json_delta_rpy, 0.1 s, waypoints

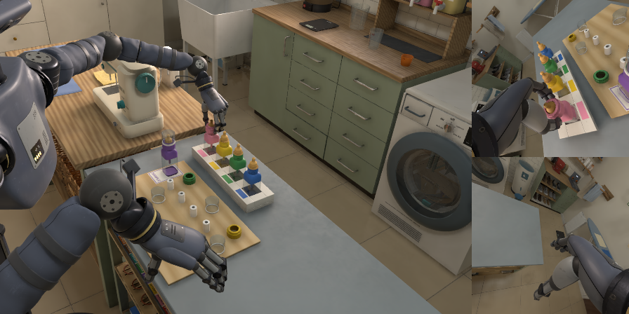R 474 -385 378, 0 0 -100, 100 0 0, 96, tips 15 -12 123, 21 106 124, 4 106 125, -13 107 122, -28 104 102. L 543 493 145, 1 0 -100, -62 79 0, 41, tips 16 -15 124, 24 -73 125, 7 -71 126, -11 -43 56, -22 -42 51. Base. Camera 507 -902 987, 7 82 -57, 100 -6 4

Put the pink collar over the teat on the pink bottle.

{"right": {"position": {"x": 0.3, "y": 1.3, "z": 0.9}}, "left": {"position": {"x": -0.7, "y": 0.8, "z": -1.4}, "rotation": {"roll": -0.4, "pitch": 0.3, "yaw": 4.5}, "grip": 0.50, "thumb": {"thumb_x": -1.0, "thumb_y": 4.0, "thumb_z": 0.0}, "index": {"index_x": 0.0, "index_y": -4.0, "index_z": 0.0}, "middle": {"middle_x": 0.0, "middle_y": -4.0, "middle_z": 0.0}, "ring": {"ring_x": -0.2, "ring_y": -0.2, "ring_z": -0.1}, "little": {"little_x": 0.5, "little_y": 0.8, "little_z": 0.6}}, "base": {"forward": -0.1, "left": 0.0, "turn_left": 0.0}}
